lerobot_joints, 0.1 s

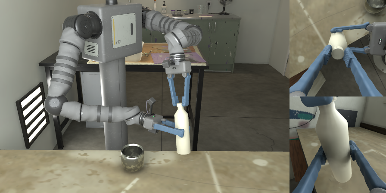R joints 9 39 -46 105 103 46 74, 598 -204 133, 99 11 -1, 11 -96 25, 49. L joints 81 -3 -81 77 -144 97 133, 563 -179 240, 27 -22 -94, -96 7 -29, 28. Camera 1038 -1008 681, -57 72 -40, 78 62 0
{"right_j1.pos": 9.3, "right_j2.pos": 39.0, "right_j3.pos": -46.5, "right_j4.pos": 105.1, "right_j5.pos": 103.4, "right_j6.pos": 45.8, "right_j7.pos": 74.2, "right_grip.pos": 39, "left_j1.pos": 80.5, "left_j2.pos": -2.6, "left_j3.pos": -81.2, "left_j4.pos": 77.3, "left_j5.pos": -143.6, "left_j6.pos": 97.3, "left_j7.pos": 133.3, "left_grip.pos": 23}

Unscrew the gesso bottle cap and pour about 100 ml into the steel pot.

{"right_j1.pos": 8.8, "right_j2.pos": 37.2, "right_j3.pos": -45.9, "right_j4.pos": 104.9, "right_j5.pos": 102.5, "right_j6.pos": 48.5, "right_j7.pos": 72.2, "right_grip.pos": 35, "left_j1.pos": 79.6, "left_j2.pos": -2.8, "left_j3.pos": -79.2, "left_j4.pos": 77.7, "left_j5.pos": -146.3, "left_j6.pos": 99.8, "left_j7.pos": 149.9, "left_grip.pos": 15}
